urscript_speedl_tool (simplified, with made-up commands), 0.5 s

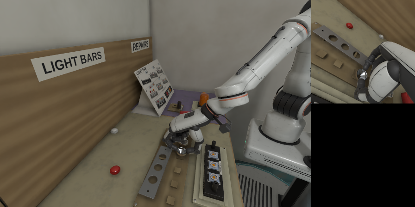R 102 441 444, 0 100 -1, -95 0 32, 17, tips 24 39 154, 25 92 157, 9 62 96, -14 57 86, -30 57 77. Base. Camera 471, 0 45 89, 100 0 0

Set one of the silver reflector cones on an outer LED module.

speedl(in_tool([-0.001, 0.000, -0.017, 0.00, 0.00, 0.00]), a=5)
rq_move(252)
set_thumb([0.000, 0.002, 0.001])
set_index([0.000, 0.000, 0.000])
set_middle([0.000, 0.001, -0.002])
set_ring([-0.002, 0.003, -0.005])
set_little([-0.001, 0.002, -0.002])
set_base([0.000, 0.000, 0.000])
